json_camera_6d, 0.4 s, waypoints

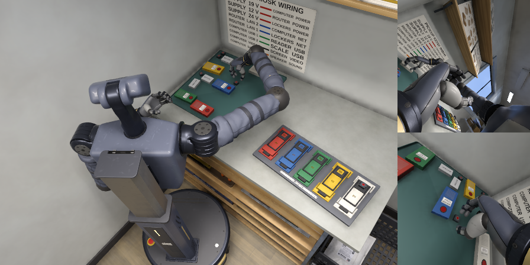R 207 -294 1512, 14 58 80, -69 -52 50, 32, tips 15 23 124, 23 70 126, 6 70 125, -10 40 66, -21 39 60. L -155 -116 1197, 65 20 -73, -43 89 -14, 52, tips 15 -14 124, 21 -80 125, 4 -80 125, -12 -81 122, -27 -83 109. Base. Camera 1154, -15 -58 -80
{"right": {"position": [0.207, -0.294, 1.512], "rotation": [-0.709, 0.625, -0.327, -0.690, -0.520, 0.503], "gripper": 0.032, "thumb": [0.015, 0.023, 0.124], "index": [0.023, 0.070, 0.126], "middle": [0.006, 0.070, 0.125], "ring": [-0.010, 0.040, 0.066], "little": [-0.021, 0.039, 0.060]}, "left": {"position": [-0.155, -0.116, 1.197], "rotation": [-0.627, -0.404, -0.667, -0.426, 0.894, -0.140], "gripper": 0.052, "thumb": [0.015, -0.014, 0.124], "index": [0.021, -0.080, 0.125], "middle": [0.004, -0.080, 0.125], "ring": [-0.012, -0.081, 0.122], "little": [-0.027, -0.083, 0.109]}, "base": [0.000, 0.000, 0.000]}

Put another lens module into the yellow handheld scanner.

{"right": {"position": [0.201, -0.296, 1.545], "rotation": [-0.709, 0.628, -0.321, -0.690, -0.523, 0.500], "gripper": 0.032, "thumb": [0.015, 0.023, 0.124], "index": [0.023, 0.070, 0.126], "middle": [0.006, 0.071, 0.126], "ring": [-0.010, 0.040, 0.066], "little": [-0.021, 0.039, 0.060]}, "left": {"position": [-0.154, -0.116, 1.196], "rotation": [-0.627, -0.403, -0.667, -0.427, 0.894, -0.139], "gripper": 0.052, "thumb": [0.015, -0.013, 0.124], "index": [0.021, -0.080, 0.125], "middle": [0.004, -0.080, 0.125], "ring": [-0.012, -0.080, 0.122], "little": [-0.028, -0.084, 0.110]}, "base": [0.000, 0.000, 0.000]}
